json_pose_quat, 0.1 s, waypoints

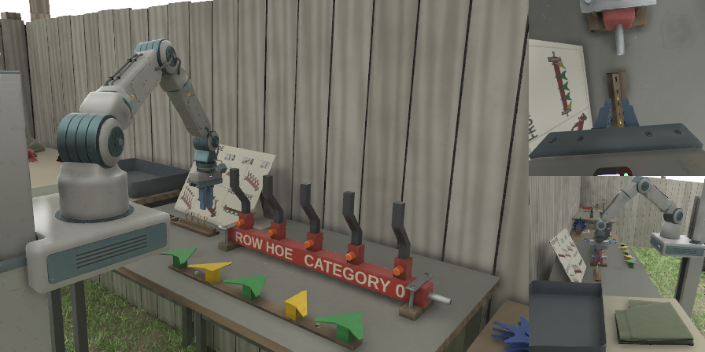R 591 213 100, -1 0 -100, -100 2 1, 18. Base. Camera -464 -930 552, 75 63 -22, 65 -76 2
{"arm": {"position": [0.591, 0.213, 0.100], "rotation": [0.002, 0.702, -0.712, -0.003], "gripper": 0.018}, "base": [0.000, 0.000, 0.000]}

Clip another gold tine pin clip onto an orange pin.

{"arm": {"position": [0.590, 0.213, 0.083]}, "base": [0.001, 0.000, 0.000]}
